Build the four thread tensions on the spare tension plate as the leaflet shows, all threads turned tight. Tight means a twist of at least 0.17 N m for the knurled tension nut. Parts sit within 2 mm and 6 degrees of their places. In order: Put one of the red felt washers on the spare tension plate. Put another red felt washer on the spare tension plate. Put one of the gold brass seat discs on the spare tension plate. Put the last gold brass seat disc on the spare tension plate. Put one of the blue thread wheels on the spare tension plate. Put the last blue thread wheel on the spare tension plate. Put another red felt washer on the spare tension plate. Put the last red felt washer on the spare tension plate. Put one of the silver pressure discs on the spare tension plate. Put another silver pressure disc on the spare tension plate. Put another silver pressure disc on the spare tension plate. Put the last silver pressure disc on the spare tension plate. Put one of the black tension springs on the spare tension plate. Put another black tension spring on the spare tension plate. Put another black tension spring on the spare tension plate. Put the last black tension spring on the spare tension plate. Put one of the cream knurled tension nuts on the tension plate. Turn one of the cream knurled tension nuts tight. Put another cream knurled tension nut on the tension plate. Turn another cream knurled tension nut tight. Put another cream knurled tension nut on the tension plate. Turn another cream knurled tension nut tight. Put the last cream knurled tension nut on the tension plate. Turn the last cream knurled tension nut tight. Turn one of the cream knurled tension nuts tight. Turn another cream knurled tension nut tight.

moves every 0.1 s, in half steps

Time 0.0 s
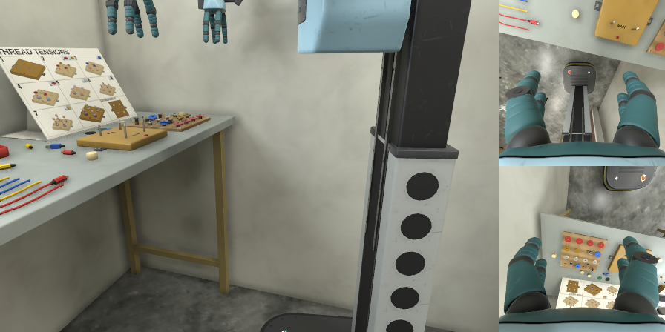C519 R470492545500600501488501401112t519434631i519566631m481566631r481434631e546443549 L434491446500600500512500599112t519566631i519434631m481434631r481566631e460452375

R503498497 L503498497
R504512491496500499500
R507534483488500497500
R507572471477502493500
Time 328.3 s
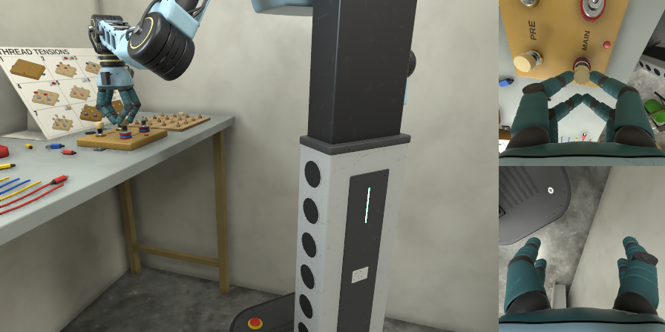C519 R586641507492598520501480598112t519434631i519566631m481566631r481434631e593512486 L410544470500600500596500472019t519517631i519482631m481494627r481507627e455500409

L480498512502646501500
L485500516500646500500
L488500519500646500500
L494500521500646500500
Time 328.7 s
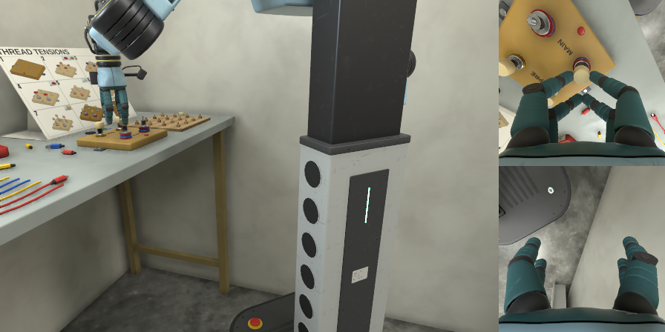C519 R586641507492598520501480598112t519434631i519566631m481566631r481434631e593512486 L407544473500600500539500408019t519517631i519482631m481494627r481507627e443490405

L499498523500646500500
L504498523500646500500
L509500521501646498500
L514500519501646498500
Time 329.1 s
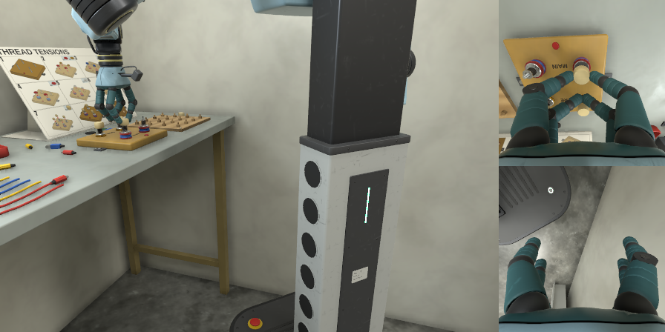C519 R586641507492598520501480598112t519434631i519566631m481566631r481434631e593512486 L407544477500600500453500412019t519517631i519482631m481494627r481507627e433480405

L519500516500646500500
L521498513500646500500
L525498508500646500500
L525498501500646500500
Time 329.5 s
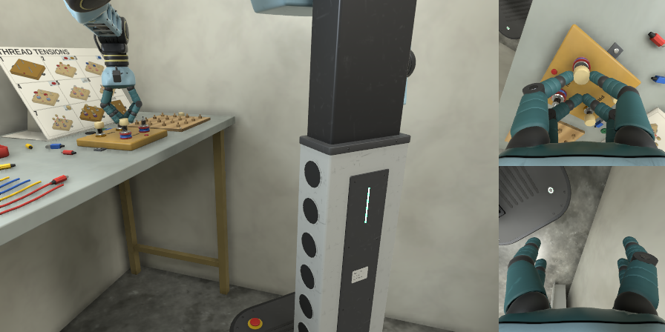C519 R586641507492598520501480598112t519434631i519566631m481566631r481434631e593512486 L410544479500600500402500482019t519517631i519482631m481494627r481507627e426470407

L526500495501646498500
L524500492501638498500
L518500492500596500500
L509498495500548500500
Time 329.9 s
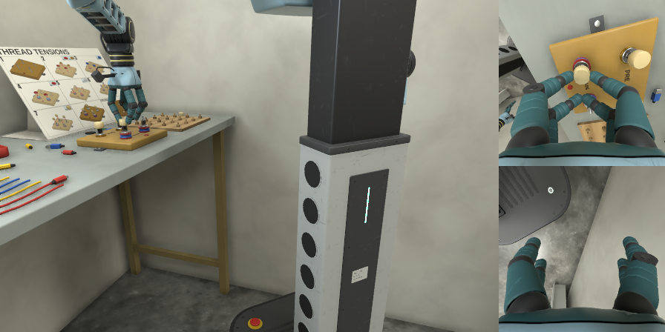C519 R586641507492598520501480598112t519434631i519566631m481566631r481434631e593512486 L414544478500600500419500558019t519517631i519482631m481494627r481507627e423463407

hold
hold
hold
L503500499500496500500t500492497i501513495m500504498r500496498
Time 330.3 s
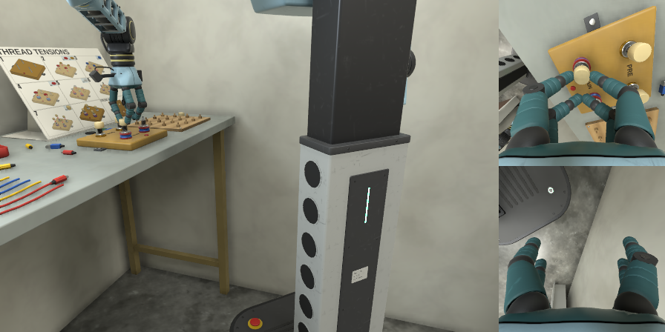C519 R586641507492598520501480598112t519434631i519566631m481566631r481434631e593512486 L414544478500600500423500563019t519517631i519482631m481494627r481507627e423462407

L500500500500486500500t500497500i500505499m500501500r500499500
L494500504500446500500t500501500i500499500m500499500r500501500
L487498506502404501500t500503500i500497500m500497500r500503500e514536497
L483500506500374500500t500505500i500495500m500495500r500505500e521548495
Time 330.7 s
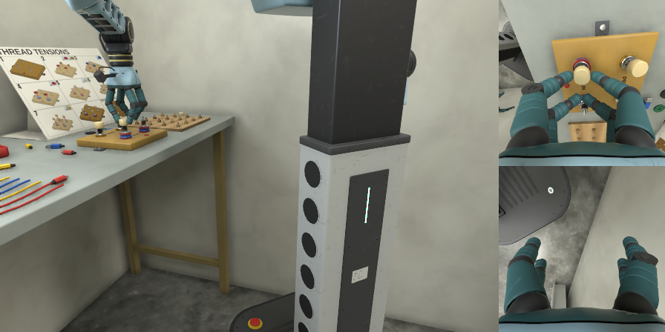C519 R586641507492598520501480598112t519434631i519566631m481566631r481434631e593512486 L413544479500600500405500531024t519520631i519480631m481492627r481509627e423465407

L480500503500364500500t500507500i500493500m500487502r500511502
L481498499500364500500t500504500i500496500m500486503r500512503
L481498493499362502500t500501500m500488503r500510503
L483498489499362502500r500507502
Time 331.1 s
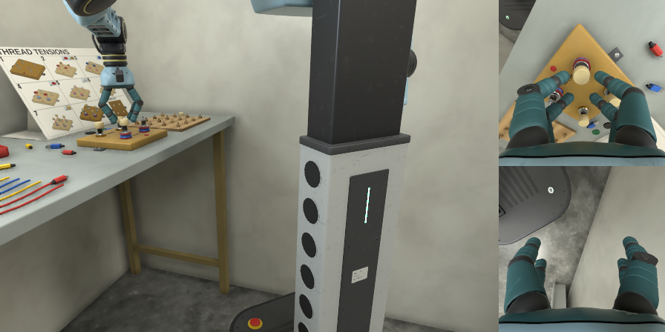C519 R586641507492598520501480598112t519434631i519566631m481566631r481434631e594512486 L409544478500600500413500450034t519525631i519475631m481479630r481521630e428473406

L486500486499362502500m500496501
L488500482500362500500
L493500480500364500500
L498500478500364500500r500501500
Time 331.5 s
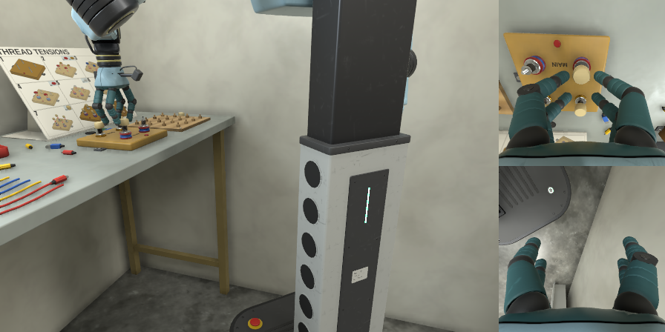C519 R586641507492598520501480598112t519434631i519566631m481566631r481434631e594512486 L406544475501600500479500402033t519524631i519475631m481476631r481524631e434481405

L502498477499362502500
L506498479499362502500
L511498478499362502500e561556509
L516500482500362500500
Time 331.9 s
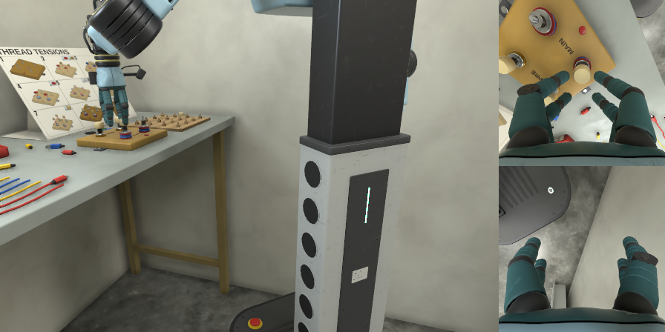C519 R586641507492598520501480598112t519434631i519566631m481566631r481434631e594512486 L407544471500600501559500420033t519524631i519475631m481476631r481524631e444490405

L519500484498362499500
L521500489498362499500
L522500494497370501500
L516500498499410502500
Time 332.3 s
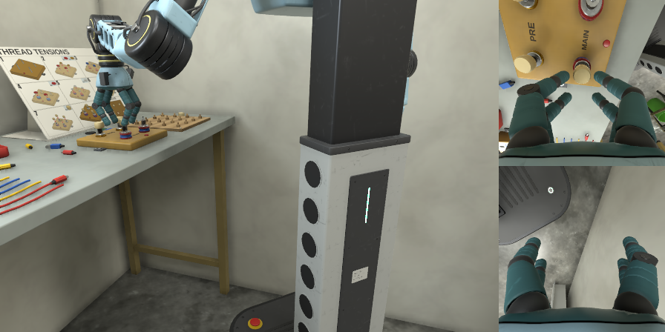C519 R586641507492598520501480598112t519434631i519566631m481566631r481434631e594512486 L411544470500600500599500488033t519524631i519475631m481476631r481524631e456500409

L509500499499454502500
hold
hold
hold
L500498500500504500500t500495500i500507500m500505500r500494500
